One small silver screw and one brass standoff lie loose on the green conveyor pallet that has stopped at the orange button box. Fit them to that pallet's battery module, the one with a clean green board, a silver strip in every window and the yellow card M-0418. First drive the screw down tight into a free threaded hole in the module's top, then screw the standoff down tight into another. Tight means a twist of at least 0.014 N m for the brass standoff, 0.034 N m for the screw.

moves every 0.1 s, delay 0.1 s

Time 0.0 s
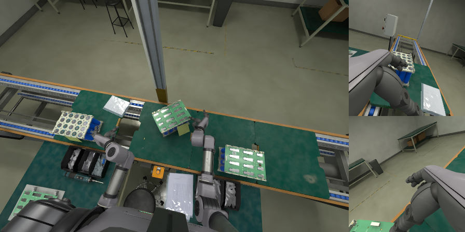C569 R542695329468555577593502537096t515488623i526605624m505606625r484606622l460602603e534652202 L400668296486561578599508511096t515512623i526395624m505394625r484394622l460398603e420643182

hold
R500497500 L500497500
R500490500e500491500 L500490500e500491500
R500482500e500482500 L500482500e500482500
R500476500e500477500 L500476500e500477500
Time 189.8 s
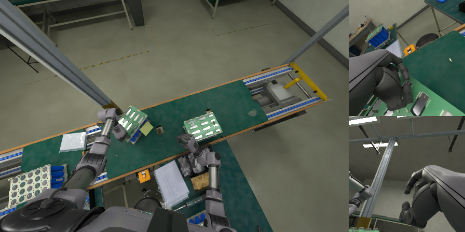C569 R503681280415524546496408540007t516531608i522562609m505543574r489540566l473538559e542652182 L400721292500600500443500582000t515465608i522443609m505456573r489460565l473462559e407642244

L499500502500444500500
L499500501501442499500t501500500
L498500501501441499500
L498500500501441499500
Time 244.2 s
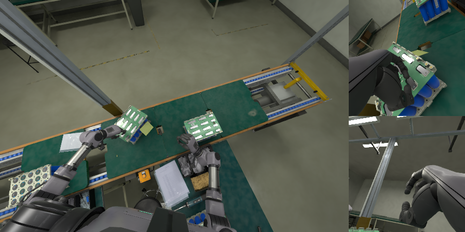C569 R503681280415524546496408540007t516531608i522562609m505543574r489540566l473538559e542652182 L399716293500600500422500437004t516467608i522439609m505457574r489460566l473462559e377628210

L501509500500526499500t500499500i500501500m500499500r500500501
L501504500500530499500t500501500i500500501
L500501500500522500500t500501500i500500501
L501502500t501498499i500502499m500501500r500500499
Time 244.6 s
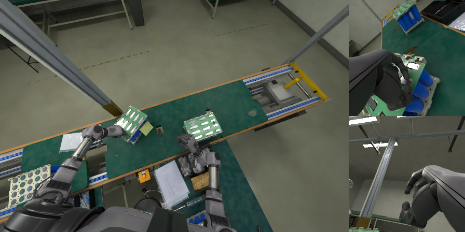C569 R503681280415524546496408540007t516531608i522562609m505543574r489540566l473538559e542652182 L399720293500600500405501468002t515466608i522441609m505456574r489460566l473462559e382632218

L500503499t500499500i500501500m500501501r500500499
Li500501500
Lt500498499i500503499m500500499r500500499l500500499
Lt501495498i500505498m500500497r500500497l500500497
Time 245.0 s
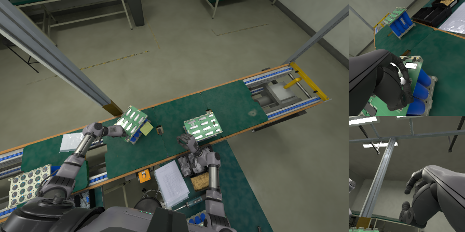C569 R503681280415524546496408540007t516531608i522562609m505543574r489540566l473538559e542652182 L400721293500600500403500477000t516465608i522443609m505457574r489460565l473462559e383633221

L500501500500500500500t501494498i500505498
Li500504499m500500497r500500497
Lt500496499i500503499m500500497r500500497l500500498
Lt500495499i500504499m500500497l500500498
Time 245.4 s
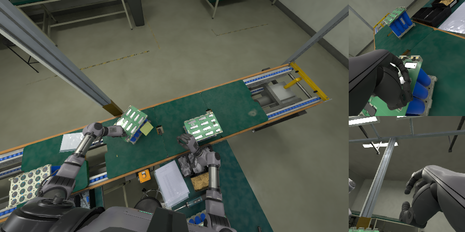C569 R503681280415524546496408540007t516531608i522562609m505543574r489540566l473538559e542652182 L399721293500600500403500477000t516462607i521447608m505457571r489460562l473462556e384633221

Lm500500497r500500497l500500498
Li500504498m500500497r500499497l500499498
Lt501494498i500505498m500500497l500499498
Lm500500497r500499498l500499498
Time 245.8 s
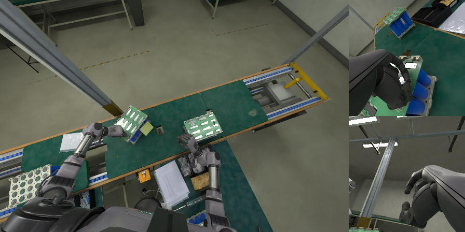C569 R503681280415524546496408540007t516531608i522562609m505543574r489540566l473538559e542652182 L399721293500600500403500477000t516462607i521447608m505457567r488459558l473462554e383633221

Lm500500497r500499498l500499498
Lm500499498
Lt501492496i500506496r500499499l500499499
Lt502484491i499513491m500499501r500500501l500500501
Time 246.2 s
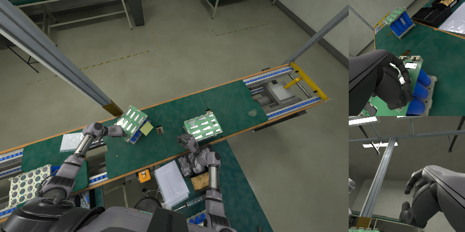C569 R503681280415524546496408540007t516531608i522562609m505543574r489540566l473538559e542652182 L399721293500600500403500477000t516462608i521447609m505456563r488458556l472461551e383633221

Lt504477485i499519484l500500501
Lt504476484i498520483m500499500l500499500
L500501500500501500500t505475484r500499499
L501501500500508500500m500500499
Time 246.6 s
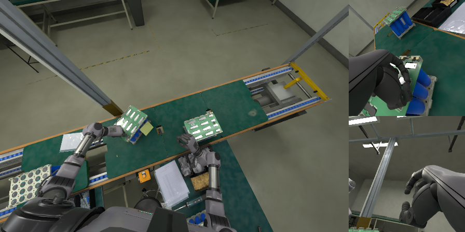C569 R503681280415524546496408540007t516531608i522562609m505543574r489540566l473538559e542652182 L399721293500600500403500477000t515462608i521447609m505455564r488458557l472460552e383633221

L501501500500515500500t505476484i498521483m500500499l500500499
L501502500500522500500
L501502500500527500500
L502502500500530500500
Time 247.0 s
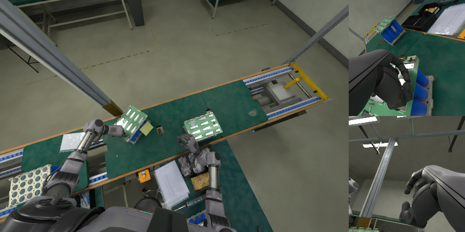C569 R503681280415524546496408540007t516531608i522562609m505543574r489540566l473538559e542652182 L399721293500600500400500499000t516461608i521446609m505455563r488457556l472460551e386634225

L501502499500531500500
L501502499500529500500
L500501499499526501500
L500501499499517501500
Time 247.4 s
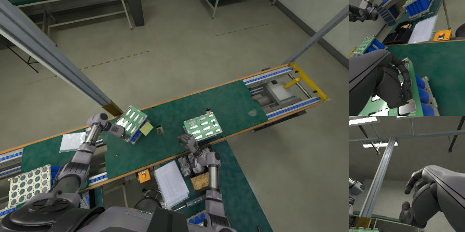C569 R503681280415524546496408540007t516531608i522562609m505543574r489540566l473538559e542652182 L400721293501600500408501539000t515459608i521447609m505455563r488457556l472460551e393638234

hold
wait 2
L499501499t502486492i499513491
Lt500499499i500502499
L499500499t500501500i500499500
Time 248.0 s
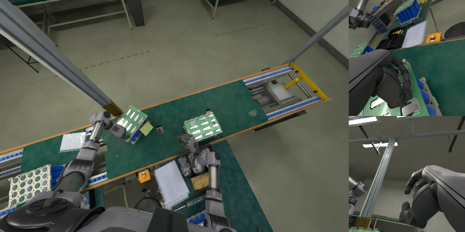C569 R503681280415524546496408540007t516531608i522562609m505543574r489540566l473538559e542652182 L400721293500600500412500548000t516460608i521447609m505455563r488457556l472460551e397639237

L499498499
L499492499t500502500i500498500
L499486500i500498500
L498481501t501504498i501495500
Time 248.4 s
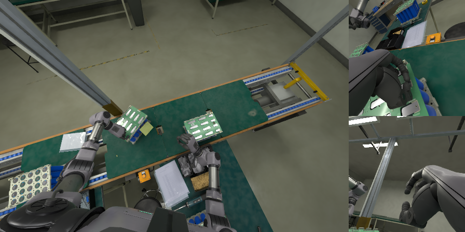C569 R503681280415524546496408540007t516531608i522562609m505543574r489540566l473538559e542652182 L400720292500600499412500548000t515462610i521446609m505455563r488457556l472460551e396639237

L497477503t502505496i501493500m500501505r500502504l500502504
L498484501m500500506r500501505l501503505
Lt500503500m500500506r500501505l501502506
Li500499501m500500506r500501505l500501505
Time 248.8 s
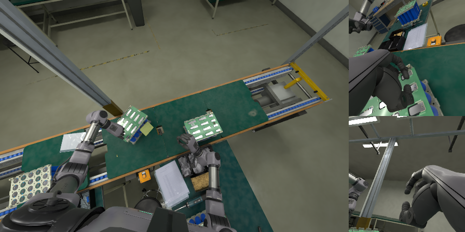C569 R503681280415524546496408540007t516531608i522562609m505543574r489540566l473538559e542652182 L400713292500600500412500548006t516468608i522439609m505456567r488458559l473462554e392637234

Lm500501505r500501505
Lr500501504l500500502
hold
R499500500500499500500 L498500495500501501500m500500501
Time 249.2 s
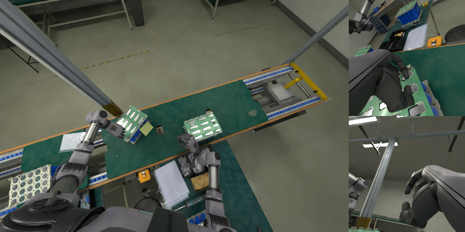C569 R503681280415524546496408540007t516531608i522562609m505543574r489540566l473538559e542652182 L400713292500600500412500548007t516469608i522438610m505456573r489459565l473463559e391637234

R497500499500498500500 L494501484499502503500
R496500498500497500500 L487504472496500504500
R495500496500495500500 L481508464493495505500
R495500497500495500500 L477512466492490505500
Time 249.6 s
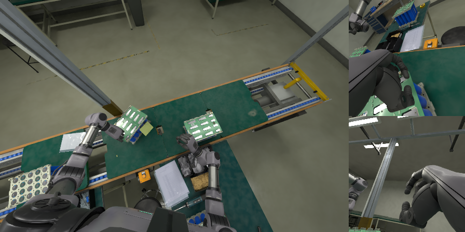C569 R502681280413524544495408540007t516531608i522562609m505543574r489540566l473538559e541652183 L397714286496600497413498549007t516469608i522438610m505456574r489460566l473462559e389636229

R495500497500495500500 L476516472492486504500
R495500498500496500500 L477518480493482502500
R497500499500497500500 L480517486494481500500
L482516490495481500500
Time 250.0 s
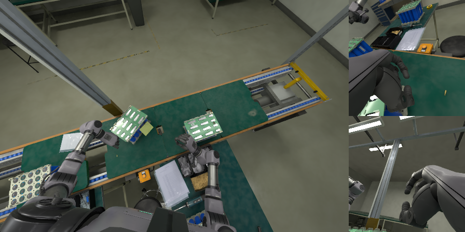C569 R500681278411524538492408539007t516531608i522562609m505543574r489540566l473538559e541652184 L388720274493599485405498532007t516469608i522438610m505456574r489460566l473462559e384633224

L485516492496481500500
L487516494498481500500
L488517495499480500500
L488516495499480500500
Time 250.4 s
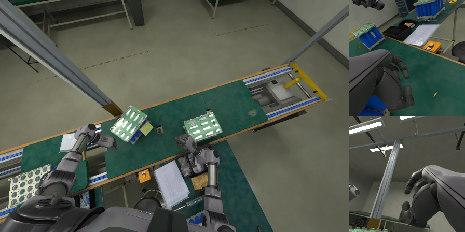C569 R499681278410524537492408539007t516531608i522562609m505543574r489540566l473538559e541652185 L382726270499598478400500505007t516469608i522438610m505456574r489460566l473462559e383632226

L489516496500480500500
L490516496501481501500
L491517495501481502500
L493518495502481502500
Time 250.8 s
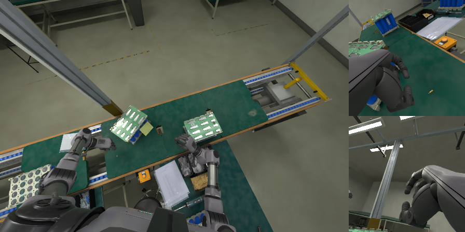C569 R499681278410524537492408539007t516531608i522562609m505543574r489540566l473538559e541652185 L377733268505597478403500477007t516469608i522438610m505456574r489460566l473462559e384632228

L493519495503480502500
L494519494504481503500
L496520492505482504500
L500521489507483505500
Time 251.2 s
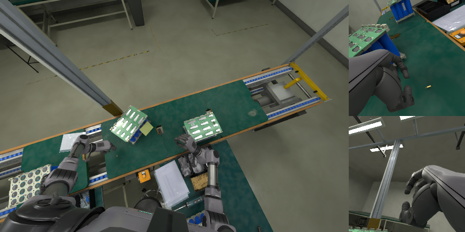C569 R499681278410524537492408539007t516531608i522562609m505543574r489540566l473538559e541652185 L374741266507598483413498451007t516469608i522438610m505456574r489460566l473462559e384633227

L503520486508484506500
L508516483508486506500
L514511482508490504500
L515506485507494503500
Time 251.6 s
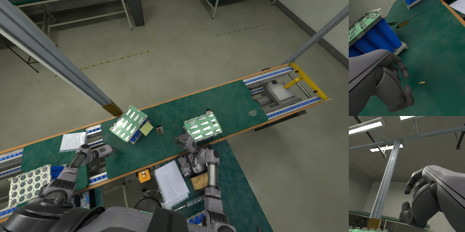C569 R499681278410524537492408539007t516531608i522562609m505543574r489540566l473538559e541652185 L375749262502600494427498432007t516469608i522438610m505456574r489460566l473462559e384634216

hold
R499500500 L502500500501499500500
hold
hold
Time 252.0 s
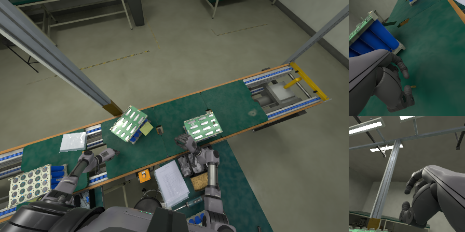C569 R499681278410524537492408539007t516531608i522562609m505543574r489540566l473538559e541652185 L379750258500600500431500428007t516469608i522438610m505456574r489460566l473462559e384633208

L499507499
L499513500500501500500
L500515501
L500513501
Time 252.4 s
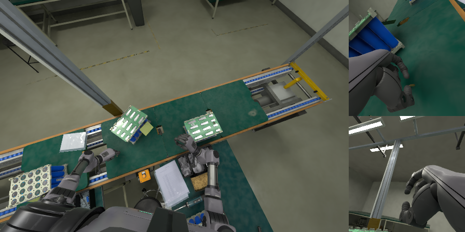C569 R499681278410524537492408539007t516531608i522562609m505543574r489540566l473538559e541652185 L379753258500600500431500428007t516469608i522438610m505456574r489460566l473462559e386636211

L499510500
L501507500
L501504500
hold
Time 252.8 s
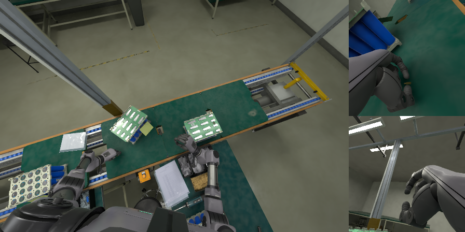C569 R499681278410524537492408539007t516531608i522562609m505543574r489540566l473538559e541652185 L379757258500600500430500428007t516469608i522438610m505456574r489460566l473462559e391638220

hold
hold
hold
Lt500497501i500504500
Lt500495501i500505500
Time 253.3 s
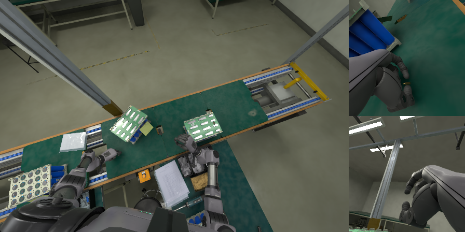C569 R499681278410524537492408539007t516531608i522562609m505543574r489540566l473538559e541652185 L379758258500600500430500428007t516469608i522438610m505456574r489460566l473462559e391639221

Li500505499
Lt500496500i500505500
Li500505500
Lt500497499i500505500
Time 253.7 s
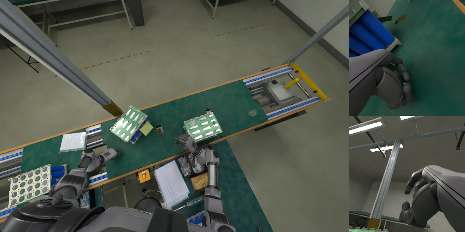C569 R499681278410524537492408539007t516531608i522562609m505543574r489540566l473538559e541652185 L379758258500600500430500428000t516464609i522445610m505456574r489460566l473462559e391639221

Lt500496500i500504500
Lt500496500
Lt500500499i500502498
Lt501498497i500504496m500500498r500500498l500500499
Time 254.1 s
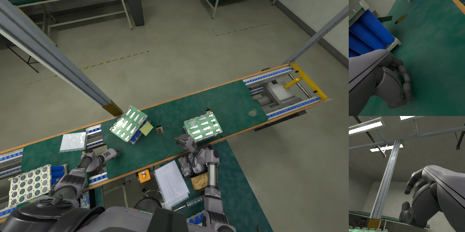C569 R499681278410524537492408539007t516531608i522562609m505543574r489540566l473538559e541652185 L379758258500600500430500428000t515461609i521448611m505456574r489460566l473462559e391639221

Li500505496m500500497r500500497l500500497
Lt501496498m500500497
Li500504498m500500497r500500497
Lm500500497r500500497l500500498
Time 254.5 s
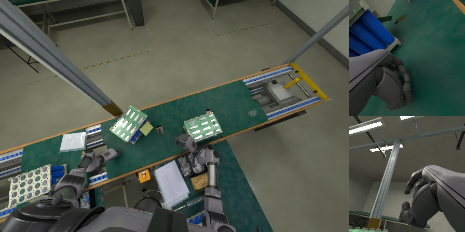C569 R499681278410524537492408539007t516531608i522562609m505543574r489540566l473538559e541652185 L379758258500600500430500428000t515462608i521449609m505456571r489460563l473462556e391639221

Lm500500497l500500498
Lm500500497r500500497l500500498
L500499500
L499497500m500500497r500499498l500499498
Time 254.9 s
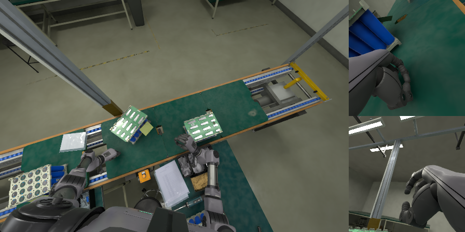C569 R499681278410524537492408539007t516531608i522562609m505543574r489540566l473538559e541652185 L379758258500600500430500428000t516462608i521449609m505456567r489460559l473462554e391639221

L499495499
L500493500
L500491500
L500490500r500499499l500499499
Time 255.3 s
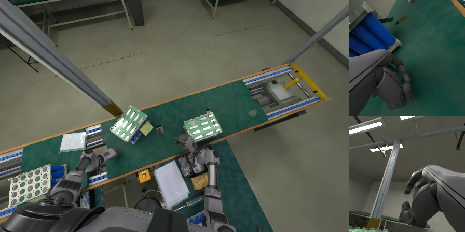C569 R499681278410524537492408539007t516531608i522562609m505543574r489540566l473538559e541652185 L379755258500600500430500428000t516462608i521449609m505456565r488459558l473462553e389638216

L500492500
L501496499
hold
L500500500
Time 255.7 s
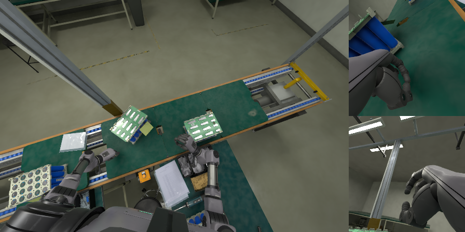C569 R499681278410524537492408539007t516531608i522562609m505543574r489540566l473538559e541652185 L379753258500600500430500428000t516462608i521449609m505456565r488458557l472461552e386635211

hold
L500498501500502501500
L500496500500505503500
L499494500499510506500
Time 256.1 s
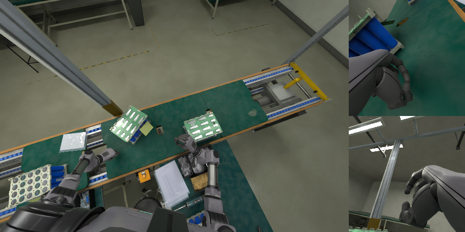C569 R499681278410524537492408539007t516531608i522562609m505543574r489540566l473538559e541652185 L379752258499600500429499430000t516462608i521449609m505456565r488458557l472461552e386635211

L500493500497513509500
L500491501497514511500
L501490501497515512500
L501489501497515512500
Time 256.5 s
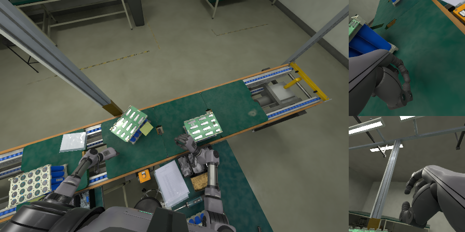C569 R499681278410524537492408539007t516531608i522562609m505543574r489540566l473538559e541652185 L378749258486599498418487444000t516462608i521449609m505456565r488458557l472461552e385633205

L501490502497514513500
L501490501496514514500
L501489502496514514500
L501489503496513514500
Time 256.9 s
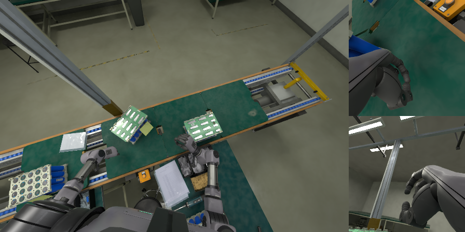C569 R499681278410524537492408539007t516531608i522562609m505543574r489540566l473538559e541652185 L378744259468595497413469463000t516462608i521449609m505456565r488458557l472461552e385633199

L501489503496513515500
L502490502496513515500
L502490502496513516500
L502490503495512516500
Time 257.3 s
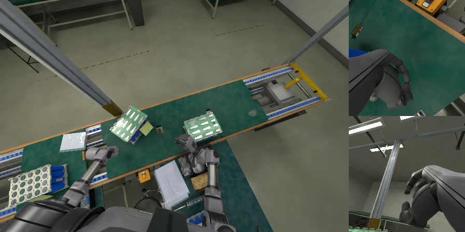C569 R499681278410524537492408539007t516531608i522562609m505543574r489540566l473538559e541652185 L378740260449586500416450481000t516462608i521449609m505456565r488458557l472461552e389635196

L503489503495512516500
L503489503495512516500
L503490503495511516500
L504490504495511516500
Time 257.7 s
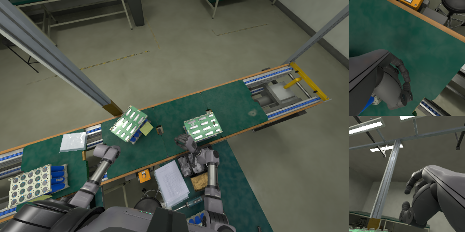C569 R499681278410524537492408539007t516531608i522562609m505543574r489540566l473538559e541652185 L378735261431573505427431499000t516462608i521449610m505456565r488458557l472461552e397640194

L504490504495511516500
L504490504494511516500
L504490504494511516500
L504490504494511516500
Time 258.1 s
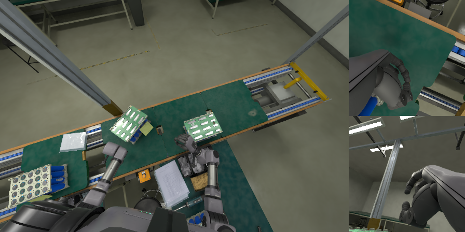C569 R499681278410524537492408539007t516531608i522562609m505543574r489540566l473538559e541652185 L379730263419557512445418515000t516462608i521449610m505456565r488458557l472461552e408645194

L504490504494511516500
L505491504494511516500
L505491504494511515500
L506492504494512515500
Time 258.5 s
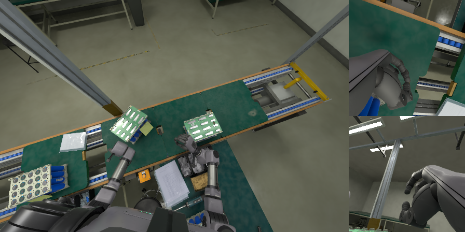C569 R499681278410524537492408539007t516531608i522562609m505543574r489540566l473538559e541652185 L381725265410539521468410529000t516462608i521449610m505456565r488458557l472461552e418648195

L505492504494512515500
L505492505494512515500
L506491505494512515500
L506492504494513515500
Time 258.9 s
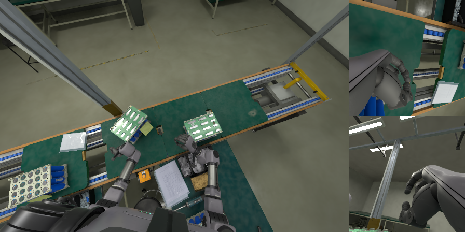C569 R499681278410524537492408539007t516531608i522562609m505543574r489540566l473538559e541652185 L383721268409522534493409541000t516462608i521449610m505456565r488458557l472461552e425650196

L506493504495513514500
L506493504495513514500
L506493505495513514500
L506494504495514513500
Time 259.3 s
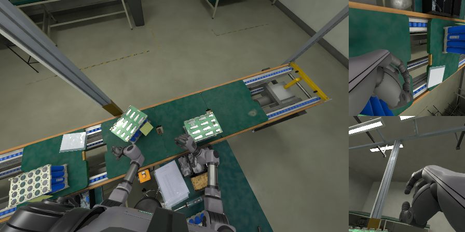C569 R499681278410524537492408539007t516531608i522562609m505543574r489540566l473538559e541652185 L386717270413507550519414546000t516462608i521449610m505456565r488458557l472461552e430650196

L506494504496514513500t501497499i500505497
L507495504496515513500
L507495505496515512500
L507495505497515512500
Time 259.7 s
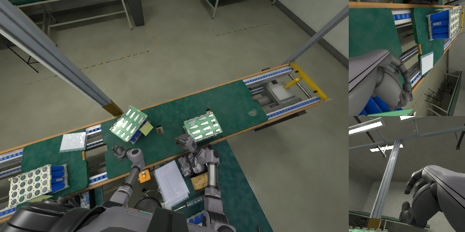C569 R499681278410524537492408539007t516531608i522562609m505543574r489540566l473538559e541652185 L389714273425496566544422545000t516462608i521449609m505456565r488458557l472461552e432650194

L506495505497516512500
L507496505497517512500
L507497505497517511500
L508498504497516511500
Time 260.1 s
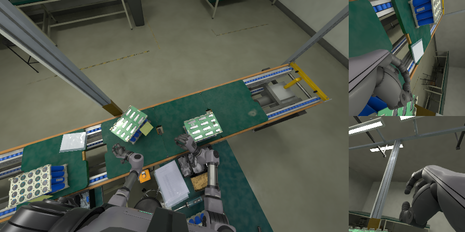C569 R499681278410524537492408539007t516531608i522562609m505543574r489540566l473538559e541652185 L392712275443488581565433536000t516462608i521449610m505456565r488458557l472461552e430649192

L508498505497517511500
L508498506497517511500
L508498505497517510500
L509499505498517510500
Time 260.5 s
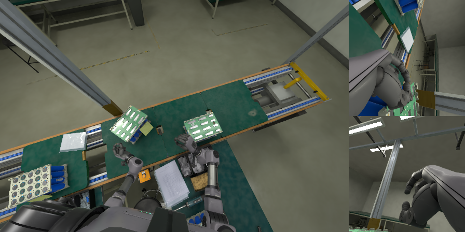C569 R499681278410524537492408539007t516531608i522562609m505543574r489540566l473538559e541652185 L397711278466485593582446521000t516462608i521449609m505456565r488458557l472461552e426648191

L509500505498517510500
L509501506497518510500
L509501506497518510500
L510501505497517510500
